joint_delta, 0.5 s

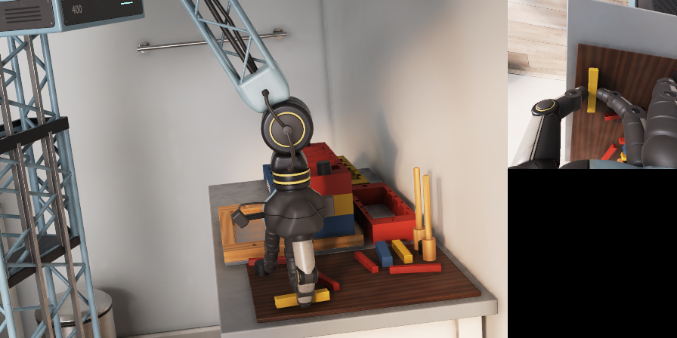R joints 42 79 23 87 -58 27 -102, 667 -284 36, 0 0 -100, -49 87 0, 12, tips 0 -19 176, 30 114 166, 0 17 178, -30 117 163. Torso joints 819. Base. Camera 1041 -1423 537, -35 91 -24, 94 33 -9

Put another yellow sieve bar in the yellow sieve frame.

R508402515594519509515488t500503499i500504496m500496499r500497502 B500500500
